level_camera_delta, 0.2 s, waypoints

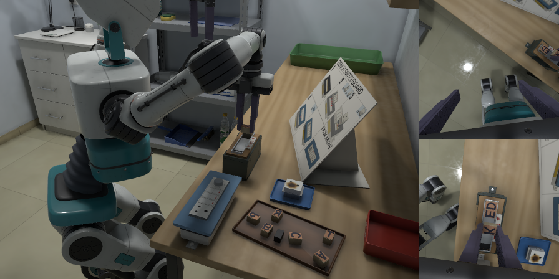R 113 464 911, 0 100 -1, 93 0 -37, 27. L -27 256 1166, 0 100 0, 38 0 -93, 128. Base. Camera 595, 0 49 87, 100 -1 0

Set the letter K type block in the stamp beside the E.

R499517503502500500492 L500500500 B500500500
